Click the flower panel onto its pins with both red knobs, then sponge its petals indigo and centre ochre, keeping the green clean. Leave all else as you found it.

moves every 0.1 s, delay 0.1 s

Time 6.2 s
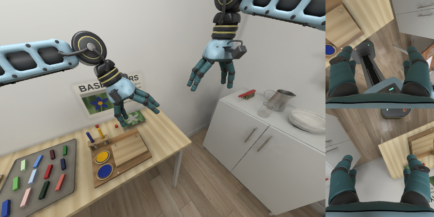C537 R540539340500600500401500484112t519434631i519566631m481566631r481434631e584505280 L481561325548588502588452502112t519566631i519434631m481434631r481566631e402522270

L555489527507488447500e485552513
L540483535506480446500e485557510
L521480544504472446500e485560506
L500483555500463448500
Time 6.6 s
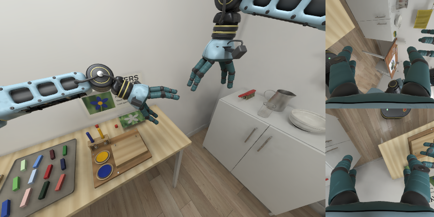C537 R540539340500600500401500484112t519434631i519566631m481566631r481434631e584505280 L502558334587548514548412503112t519566631i519434631m481434631r481566631e398537275

L480487567489454448500
L465490579470448442500
L457496587452448430500e520552514
L454506585442453419500e531544519
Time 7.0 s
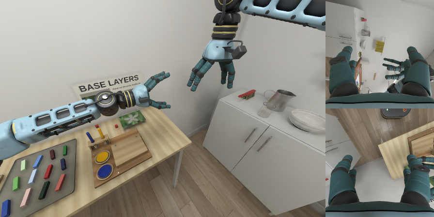C537 R540539340500600500401500484112t519434631i519566631m481566631r481434631e584505280 L500552356584498554485403520112t519566631i519434631m481434631r481566631e396556276

L452519575443458412500e538540520
L451535561448461409500e541536518
L451550546455460409500e542534515
L454564530461458412500e543532512
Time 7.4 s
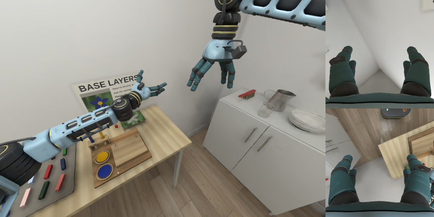C537 R540539340500600500401500484112t519434631i519566631m481566631r481434631e584505280 L484556383537488592408480534112t519566631i519434631m481434631r481566631e406569282

L460573514466456418500e543530509
L467577500471455426500e541526506
L475576488476455434500e539523504
L483569480481456444500e535519502
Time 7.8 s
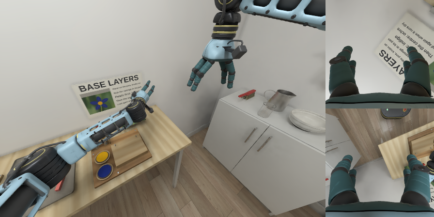C537 R540539340500600500401500484112t519434631i519566631m481566631r481434631e584505280 L470575391495513599423563488112t519566631i519434631m481434631r481566631e418579285

L489561475485458453500e532515501
L494551474488462461500e528511501
L498541475491467469500e524508500
L500532478493473477500e520506500
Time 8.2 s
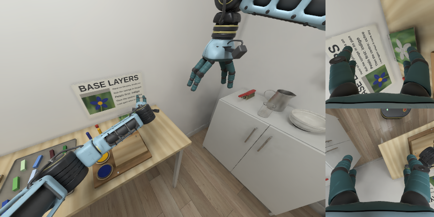C537 R540539340500600500401500484112t519434631i519566631m481566631r481434631e584505280 L463600384467548581497585448112t519566631i519434631m481434631r481566631e428585285

L501523482495480483500e515504500
L501515487496486489500
L500507492
hold
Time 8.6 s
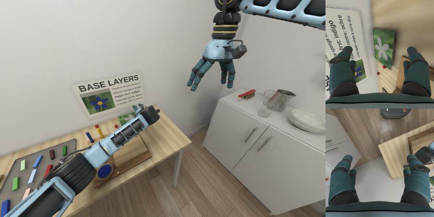C537 R540539340500600500401500484112t519434631i519566631m481566631r481434631e584505280 L464610378460562568530579446112t519566631i519434631m481434631r481566631e433587285

hold
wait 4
L499498498
hold
hold
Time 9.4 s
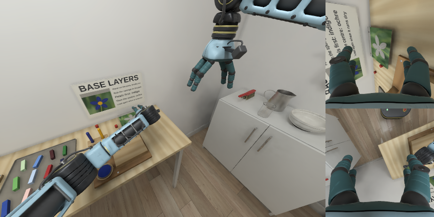C537 R540539340500600500401500484112t519434631i519566631m481566631r481434631e584505280 L463610377459563566533578446112t519566631i519434631m481434631r481566631e434587285

L499499498
hold
hold
L499504499t500498500i500502500m500502500r500498500
L498509500t500488500i500512500m500512500r500488500
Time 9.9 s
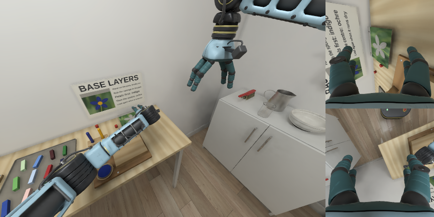C537 R540539340500600500401500484112t519434631i519566631m481566631r481434631e584505280 L463610377459563566533578446112t519566631i519434631m481434631r481566631e434587285

L498513501t500488500r500488500
L498514501t500489500i500511500m500511500r500489500
L499514501t500489500i500511500m500511500r500489500
L499514501t500489500i500511500m500511500r500489500
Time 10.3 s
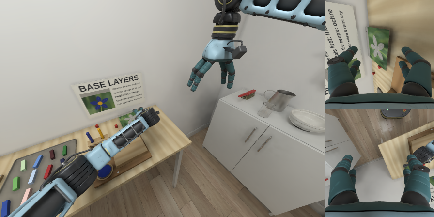C537 R540539340500600500401500484112t519434631i519566631m481566631r481434631e584505280 L463614377459563566533578446091t519553631i519446631m481446631r481554631e434588284

L498514501t500489500i500511500m500511500r500489500
L498514501t500489500i500511500m500511500r500489500
L498514500t500489500i500511500m500511500r500489500
L498514500t500489500i500511500m500511500r500489500
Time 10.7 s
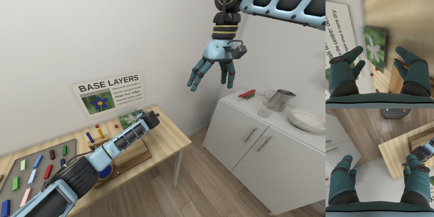C537 R540539340500600500401500484112t519434631i519566631m481566631r481434631e584505280 L463619378459563566533578446065t519539631i519458632m481458632r481542631e435589284

L498514501t500488500i500511500m500511500r500489500
L498514501t500488500i500512500m500512500r500488500
L498514502t500487500i500512500m500512500r500488500
L497514502t500494499i500512499m500512499r500488499
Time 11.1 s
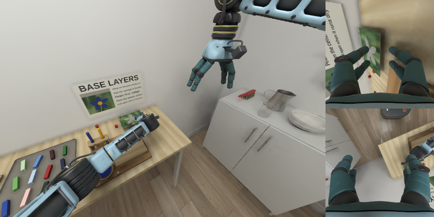C537 R540539340500600500401500484112t519434631i519566631m481566631r481434631e584505280 L462624379459563566533578446038t519525632i519471632m481471632r481529632e436590283

L496512505t500495499i500506499m500506499r500494499
L494510507i500502499m500502499r500498499
L493507509t500493498i500508497m500508497r500492497
L492503510t500499500i500503500m500503500r500497500
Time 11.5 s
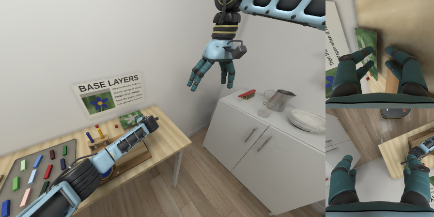C537 R540539340500600500401500484112t519434631i519566631m481566631r481434631e584505280 L461628381459563566533578446024t519519631i519479631m481479631r481521631e437591283

L492501511t500494498i500511497m500511497r500489497
L492499511t500503501i500499501m500499501r500501501
L492499510
L493499509i500496502m500496502r500504502
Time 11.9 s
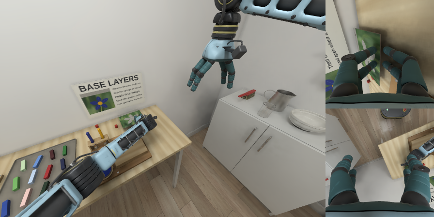C537 R540539340500600500401500484112t519434631i519566631m481566631r481434631e584505280 L459629385459563566533578446014t519516630i519485629m481485629r481515629e439589284

L494499506
hold
hold
hold
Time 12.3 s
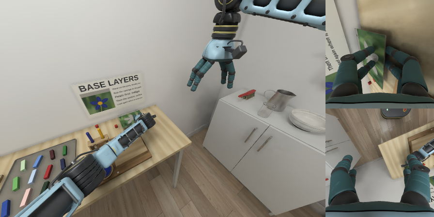C537 R540539340500600500401500484112t519434631i519566631m481566631r481434631e584505280 L457629387459563566533578446020t519518631i519482631m481482631r481518631e440587285

L499499499t500496500i500505500m500505500r500495500
L499498500
Lt500496500i500505500m500505500r500495500
Lt500496500i500505500m500505500r500495500
L500499499t500496500i500505500m500505500r500495500
L500498499501500500500t500496500i500505500m500505500r500495500
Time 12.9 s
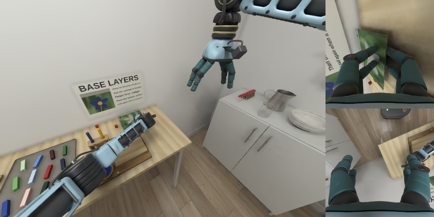C537 R540539340500600500401500484112t519434631i519566631m481566631r481434631e584505280 L457629388459563566533578446011t519514631i519487631m481487631r481513631e441587285

L500492498506500503500t500496500i500501500m500501500r500500499
L500486498511500506500t500491496i500516492m500516492r500484492
L500480497516500510500t500481489i500531480m500531480r500469480
L500475497519500512500t500475483i500539469m500539469r500461470e491503498
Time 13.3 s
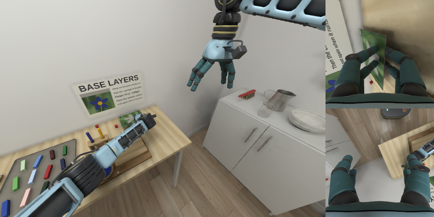C537 R540539340500600500401500484112t519434631i519566631m481566631r481434631e584505280 L457627388458559569531581450003t519510631i519490631m481490631r481510630e440588285

L500473497521500513500t500477485i500536472m500536472r500464472
L500473495521500512500r500465473
L502474484518500510500t500480487m500536471r500467474
L505476471514500508500t500481488i500536471r500468475
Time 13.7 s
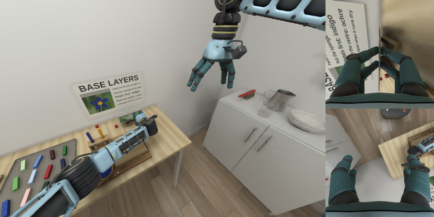C537 R540539340500600500401500484112t519434631i519566631m481566631r481434631e584505280 L457618387451536580519593470000t519505627i519493629m481493630r481505628e436589284

L508479455510500506500t500481489m500537470r500468476
L510483442507500505500
L511487434506499504500e476515485
L512491431505499503500e480514485
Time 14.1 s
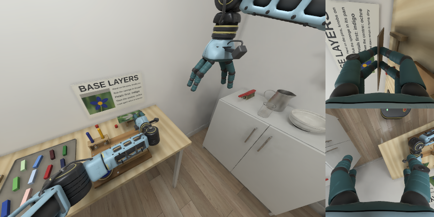C537 R540539340500600500401500484112t519434631i519566631m481566631r481434631e584505280 L460611375450521584511598482000t519505627i519493630m481493630r481505628e429594280

L512496431505499503500e485513485
L513500430505499503500
L513503430505499504500e497524477
L513506430505499504500e503533468
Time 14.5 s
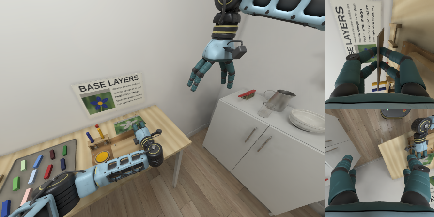C537 R540539340500600500401500484112t519434631i519566631m481566631r481434631e584505280 L464609353449514585508599488000t519505627i519493630m481493630r481505628e422599275

L512508432505499503500m500537469e507539459
L511510437505499503500e510539454
L508513451504499503500e510532458
L506515467504499503500e509524466
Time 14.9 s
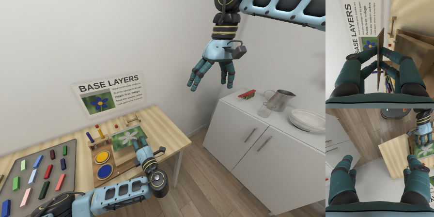C537 R540539340500600500401500484112t519434631i519566631m481566631r481434631e584505281 L468611331449508586505600493000t519505627i519493630m481493630r481505628e423610263

L503512482e507514478
Lt500482490i500537470m500538468r500469477
hold
hold
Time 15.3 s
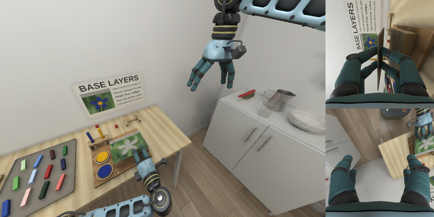C537 R540539340500600500401500484112t519434631i519566631m481566631r481434631e584505281 L470614323448504585502600496000t519505627i519493630m481493630r481505628e425616254

hold
L500503499500499499500
L500507500500498498500e507505494
L500509500e508506491
L500509500e507507489
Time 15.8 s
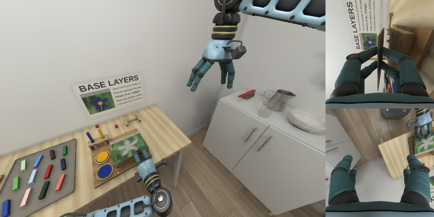C537 R540539340500600500401500484112t519434631i519566631m481566631r481434631e584505281 L470615323448504585503600497000t519505627i519493629m481493630r481505628e426616253

L500508499498500498500e505506489
L500507499495500497500e505506488
L500507499490500494500e507507485
L500508498486500492500e511508481
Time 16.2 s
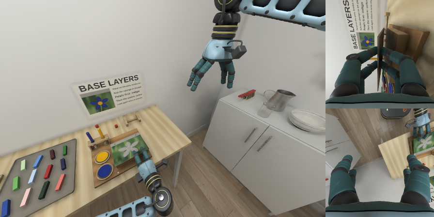C537 R540539340500600500401500484112t519434631i519566631m481566631r481434631e584505281 L470619323447507584505600495000t519505627i519493629m481493630r481505628e428619250

L500509498483500490500e513508480
L500509498482500489500e513507484
L499509498482500489500
L499509499482500489500
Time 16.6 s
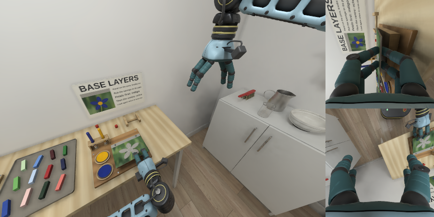C537 R540539340500600500401500484112t519434631i519566631m481566631r481434631e584505281 L470622323448527581515596478000t519506628i519494629m481493630r481506629e432621244

L499508499483500490500
L499506499486500491500i500535471m500536469r500466474
L499504499490500494500t500478487i500534472m500535470
hold
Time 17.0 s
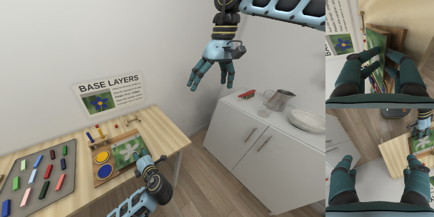C537 R540539340500600500401500484112t519434631i519566631m481566631r481434631e584505281 L470625323453547574526588460000t519508629i519495628m481495629r481508630e435622242

Lt500477486i500533473m500534471r500464472
hold
hold
L499500499500500500500
hold
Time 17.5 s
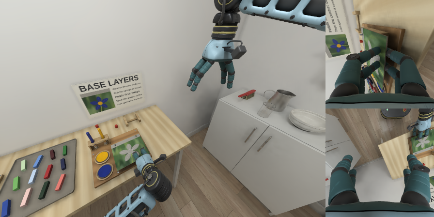C537 R540539340500600500401500484112t519434631i519566631m481566631r481434631e584505281 L470626323454551572528586457000t519509630i519495628m481495628r481508630e436622242

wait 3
Li500533474m500534472r500463471
hold
hold
L499500499500500500500t500483491i500525484m500526483r500472482
Lt500495498i500508496m500508496r500491496
Lt500501500i500499500m500499500r500501500
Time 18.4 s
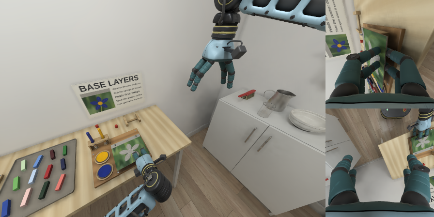C537 R540539340500600500401500484112t519434631i519566631m481566631r481434631e584505281 L470626323454551573527586458000t519509630i519495628m481495628r481508631e435622242

Lt500503500i500497500m500497500r500503500
Lt500505500i500494500m500495500r500506500
Lt500511500i500487501m500487501r500512499
Li500485502m500485502r500511500
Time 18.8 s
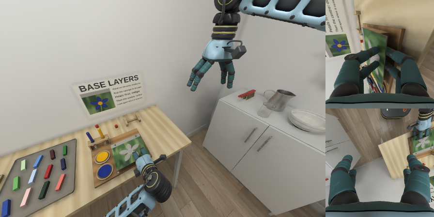C537 R540539340500600500401500484112t519434631i519566631m481566631r481434631e584505281 L470626323454551573527586457006t519513630i519490629m481491629r481513631e435622242

L500499499t500506501i500490502m500490502r500507500
hold
Li500499501
Lt500498499i500504499m500504499r500495499
Lt501500500i500500501m500501500r500500501
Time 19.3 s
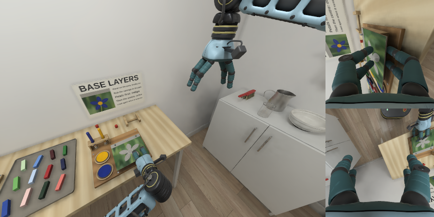C537 R540539340500600500401500484112t519434631i519566631m481566631r481434631e584505281 L470626323454551573527586457024t519520631i519480631m481480631r481520631e436622242

L500499498t500501500i500499500m500499500
L504499492499500499500t500501501m500498501r500502501e508502492
L507495486i500499500m500499500r500501500e515504485
L507486486500499497500e520505481
L504473489502499494500e524504482
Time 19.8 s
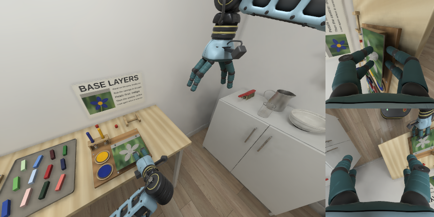C537 R540539340500600500401500484112t519434631i519566631m481566631r481434631e584505281 L472625320454552572528585456026t519521631i519479631m481479631r481521631e437623240

L499457496504498491500e532502483
L494445501505497488500e535499491
L489437505506496486500e531495507
L484436508507496485500e517492527
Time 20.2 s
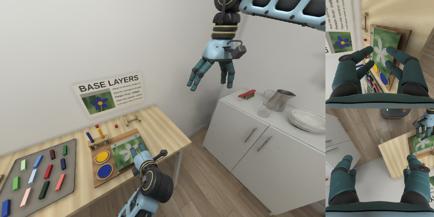C537 R540539340500600500401500484112t519434631i519566631m481566631r481434631e584505281 L472614319458554573536584459026t519521631i519479631m481479631r481521631e447623235

L476440515508496483500e503491538
L466449522508496482500e492490540
L456463529508496482500e488492531
L450476533508497483500
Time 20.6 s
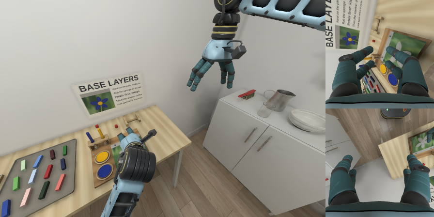C537 R540539340500600500401500484112t519434631i519566631m481566631r481434631e583505281 L464593325466556576556577469026t519521631i519479631m481479631r481521631e450621244

L446488536508497484500
L444495538508497485500
L442498539507497485500
L442500539507497485500
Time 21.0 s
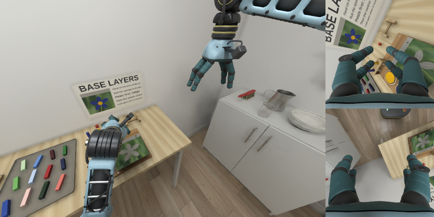C537 R540539340500600500401500484112t519434631i519566631m481566631r481434631e584505281 L447588337474555579570567477026t519521631i519479631m481479631r481521631e447619250

L442500539507497485500
L442501538507496485500
L442500538507496485500
L443500538507496485500e481488522
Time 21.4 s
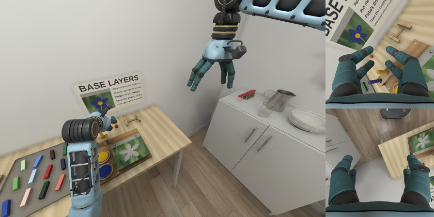C537 R540539340500600500401500484112t519434631i519566631m481566631r481434631e584505281 L428588350481553582582555483026t519521631i519479631m481479631r481521631e444617255

L443501539507497485500
L443502539507497485500
L443505539507496485500
L444510537507496484500
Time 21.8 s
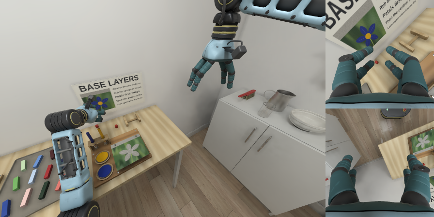C537 R540539340500600500401500484112t519434631i519566631m481566631r481434631e584505280 L410588364487550585591541490026t519521631i519479631m481479631r481521631e438613263

L449522534508496483500
L455536529508496482500
L466551522508496482500
L476560515507496483500
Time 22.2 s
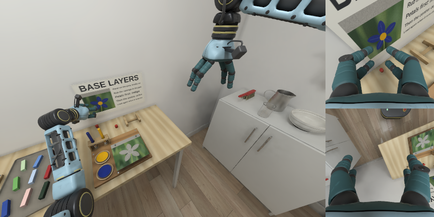C537 R540539340500600500401500484112t519434631i519566631m481566631r481434631e584505280 L394595375493545589597523496026t519521631i519479631m481479631r481521631e432608268

L485565509507496484500
L490563505506496486500
L494554502504497489500
L496540501503497492500
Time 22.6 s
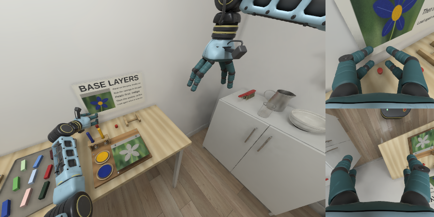C537 R540539340500600500401500484112t519434631i519566631m481566631r481434631e584505280 L388615379497539592600505501026t519521631i519479631m481479631r481521631e431609266

L497524500
hold
hold
hold
